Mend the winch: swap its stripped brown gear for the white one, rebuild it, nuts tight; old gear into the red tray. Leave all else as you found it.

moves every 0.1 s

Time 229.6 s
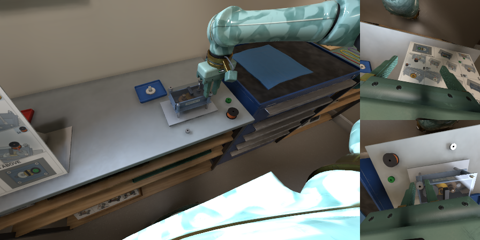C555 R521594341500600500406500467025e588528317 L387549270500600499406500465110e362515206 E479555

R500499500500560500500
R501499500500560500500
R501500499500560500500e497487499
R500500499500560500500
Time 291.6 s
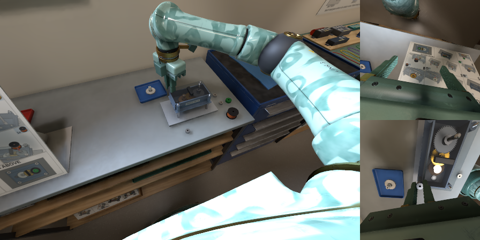C555 R484593348500600500576500434016e553547327 L387549270500600499406500465110e362515206 E479555

R501499500501440500500
R501499500501440500500
R500499500501440500500e495519497
R500499500501440500500
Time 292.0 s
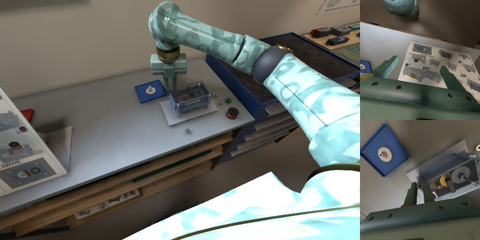C555 R484593348500600500598500518016e551554326 L387549270500600499406500465110e362515205 E479555

R500499500501440500500
R500499500500440500500
R500499500500440500500
R500499500500440501500e498507498
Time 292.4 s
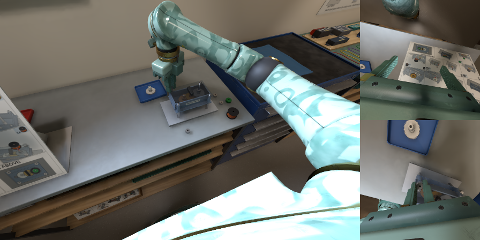C555 R484593348500600500548500588016e549560325 L387549270500600499406500465110e362515205 E479555

R500499500501439501500
R500499500501444501500
R500499500500465500500
R500500500500487500500
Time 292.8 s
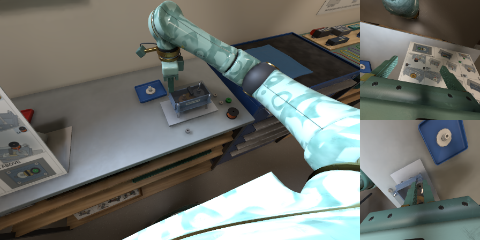C555 R484593348500600500485500599016e548563324 L387549270500600499406500465110e362515206 E479555

hold
hold
R500500500500525500510
R500500500500549500509
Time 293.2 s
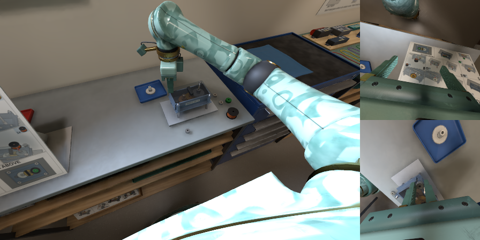C555 R484593348500600500509500600025e548562324 L387549270500600499406500465110e362515206 E479555

R500499499500559500500
R500499499500560500500
R500499499500561501500
R500499499500561501500
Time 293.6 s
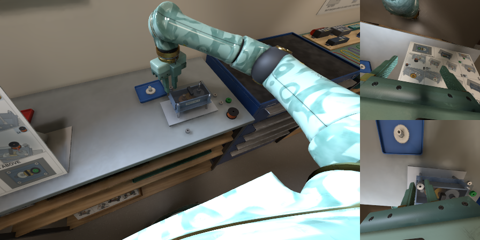C555 R484593348500600501583500556025e551554326 L387549270500600499406500465110e362515206 E479555

R501499500500560500500
R501499500499560500500
R500499499499560501500
R500499499500560500500e502488501
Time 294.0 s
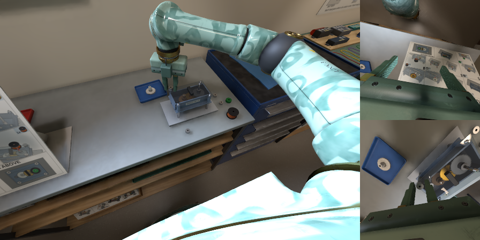C555 R484593348499600500595501470025e553547327 L387549270500600499406500465110e362515206 E479555

R500499499500560500500
R500500499500560500500
R501499500500560500500
R500499500499560500500
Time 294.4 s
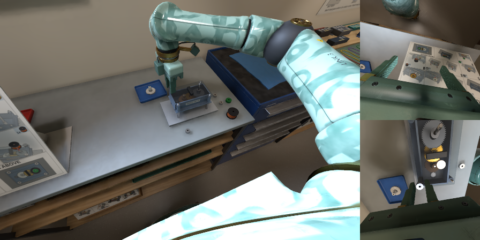C555 R484593348500600500537500407025e553541328 L387549270500600499406500465110e362515206 E479555

R500499500499560501500
R500499499500560500500
R501499499500560500500
R500499499500560500500
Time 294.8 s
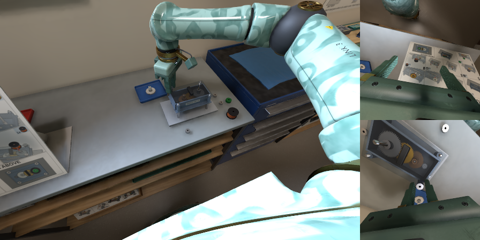C555 R484593348500600500461500408025e553534328 L387549270500600499406500465110e362515206 E479555

R500499500500560500500
R500499500500560501500
R501500500500560501500
R501500499499560500500
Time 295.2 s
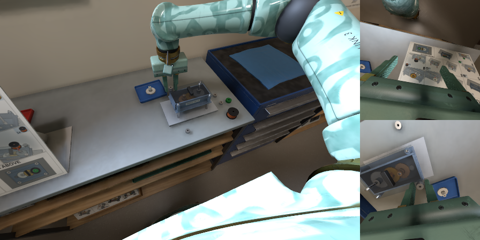C555 R484593348500600500404500473025e553528327 L387549270500600499406500465110e362515206 E479555

R500499499499560500500
R500499500500560500500
R500499500500560500500
R501499499500556501500
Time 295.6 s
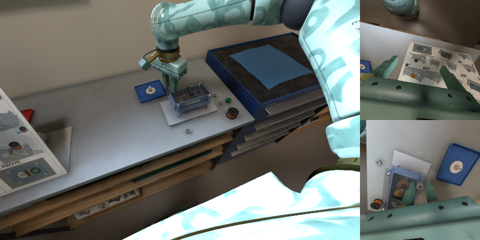C555 R484594347500600499425500566025e550521326 L387549270500600499406500465110e362515206 E479555

R501499499500535501500
R500499499500513500500
hold
hold
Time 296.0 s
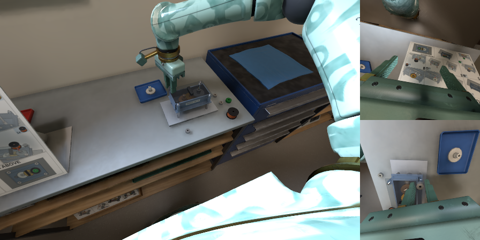C555 R484593347500600500441500581025e550518325 L387549270500600499406500465110e362515206 E479555

R500499500500475500484
R500499500500450500500
R501500500501440500500
R501500500501439500500
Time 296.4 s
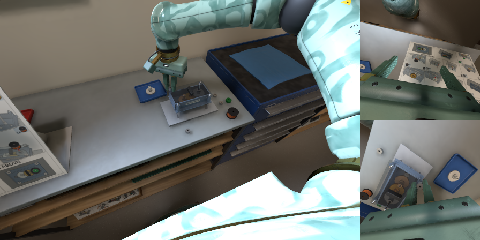C555 R484593347500600500403500524016e551523326 L387549270500600499406500465110e362515205 E479555

R500500500500440500500
R500500500500440500500
R500500500500440500500
R500500500500440500500
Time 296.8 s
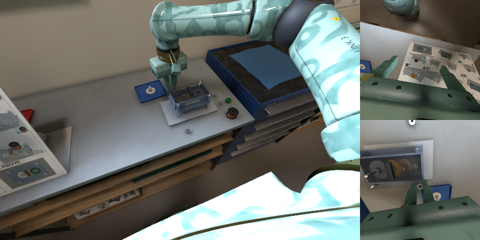C555 R484593347500600500420500440016e553530327 L387549270500600499406500465110e362515206 E479555

R500500500500440500500
R500500500500440500500
R500500500501440500500
R500500500501440500500
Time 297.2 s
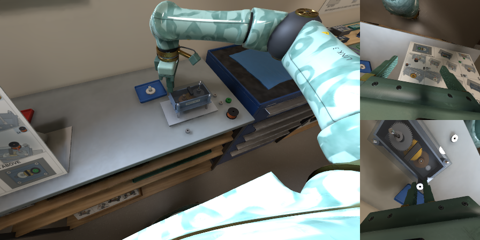C555 R484593348500600500497500400016e554537328 L387549270500600499406500465110e362515206 E479555

R500500500500440500500
R500500500500440500500
R500500499500440500500
R500500499501439500500
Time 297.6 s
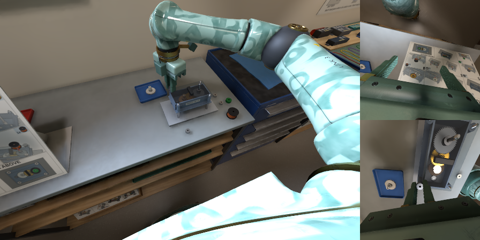C555 R484593348500600500576500435016e553544328 L387549270500600499406500465110e362515205 E479555

R500500499500439500500
R500500499500440500500
R500500499500440500500
R500500499500440500500
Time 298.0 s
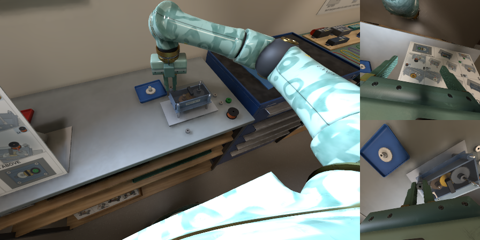C555 R484593348500600500598500518016e552550327 L387549270500600499406500465110e362515205 E479555

R500500499500440500500
R500500499500440500500
R500500499500440500500
R500500499500440500500
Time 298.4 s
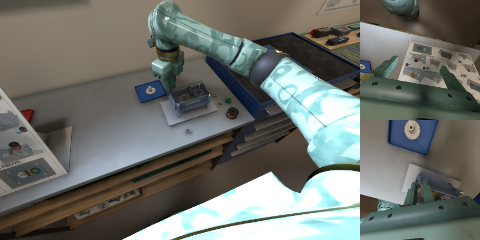C555 R484593348500600500557500582016e550556326 L387549270500600499406500465110e362515205 E479555

R501500499500440500500
R501500500500444500500
R501500500500464500500
hold
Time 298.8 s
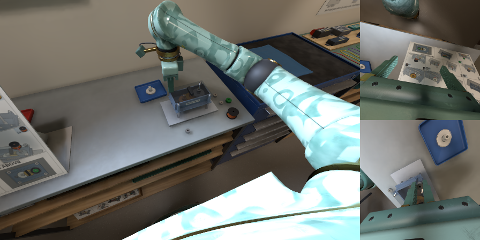C555 R484593348500600500485500599016e548561325 L387549270500600499406500465110e362515206 E479555

hold
hold
R501500500500525500510
R501500500500549500509
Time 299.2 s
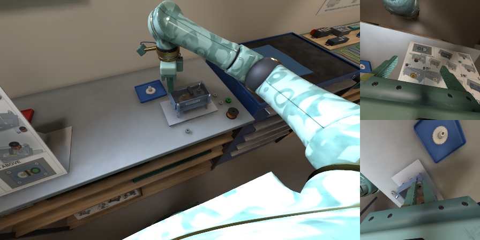C555 R484593348500600500497500600016e549560325 L387549270500600499406500465110e362515206 E479555

R501500500500560500500
R501500500500562500500
R501500499500562500500
R501498499500561500500
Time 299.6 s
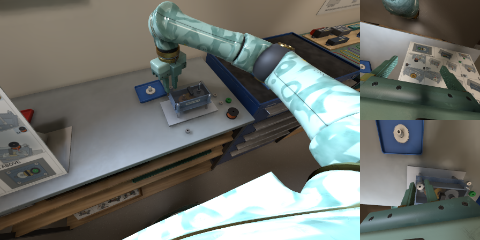C555 R484593348500600501583500556025e552553327 L387549270500600499406500465110e362515205 E479555

R500498499500560501500
R500499500500560501500
R501500500500560500500
R500499500499560500500
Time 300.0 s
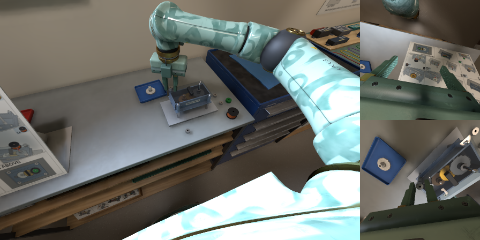C555 R484593348500600501596500471025e553545327 L387549270500600499406500465110e362515205 E479555

R500499499499560500500
R500499499500560500500
R501499500500560500500
R500499500500560501500
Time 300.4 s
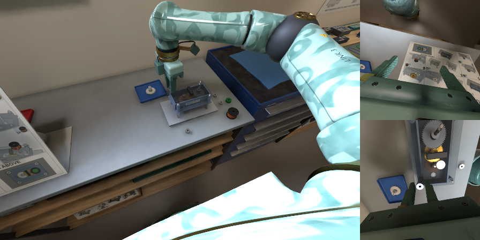C555 R484593348500600500548500412025e553538328 L387549270500600499406500465110e362515206 E479555

R500499500500561500500
R500500499500560500500
R500499499500560500500
R501499499500560501500
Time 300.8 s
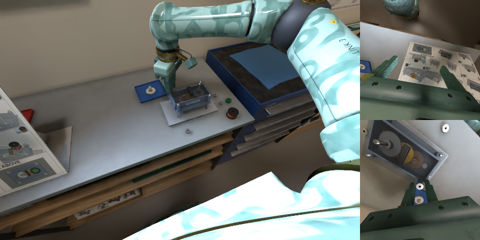C555 R484593348500600500461500408025e553532327 L387549270500600499406500465110e362515206 E479555

R501499500500560501500
R501499500499560500500
R500499500499560500500
R500499500500560500500
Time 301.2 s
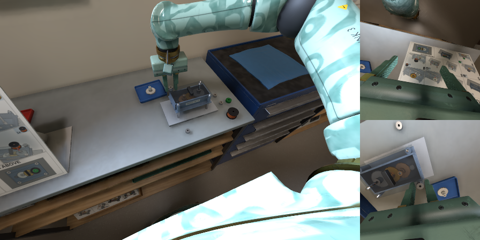C555 R484593348500600500401500484025e552525327 L387549270500600499406500465110e362515206 E479555

R500499499500560501500
R500499499500560501500
R500500499500560500500
R500499500500556500500
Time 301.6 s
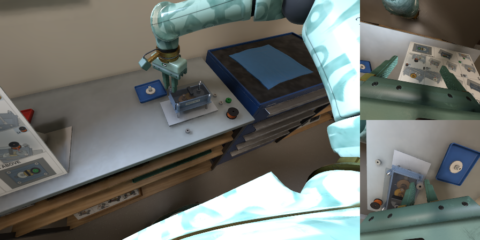C555 R484593347500600500425500566025e549518325 L387549270500600499406500465110e362515206 E479555

R500499500500535500500
R501499500500513500500
hold
hold
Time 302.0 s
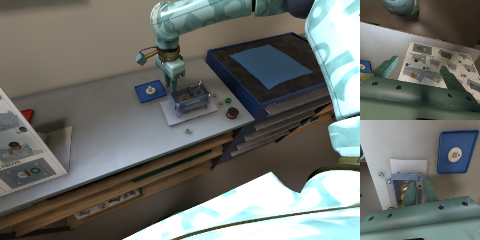C555 R484593348500600500441500581025e548515324 L387549270500600499406500465110e362515205 E479555

R500499499500475500484
R500499499500450500500
R500500499500440500500
R500500499500440500500
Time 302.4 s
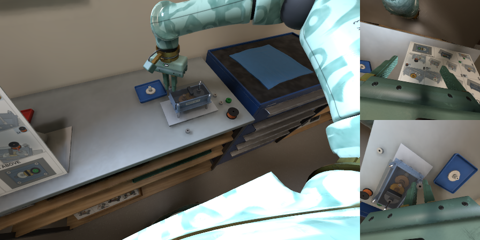C555 R484593347500600500403500524017e550520326 L387549270500600499406500465110e362515205 E479555

R500500499500440500500
R500500499500440500500
R500500499500440500500
R500500499500440500500
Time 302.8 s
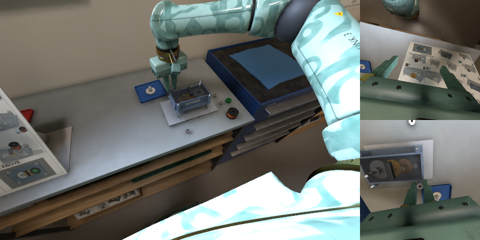C555 R484593347500600500414500449017e552528327 L387549270500600499406500465110e362515205 E479555

R500500499500440500500
R500500499500440500500
R500500499500439500500
R500500499500439500500
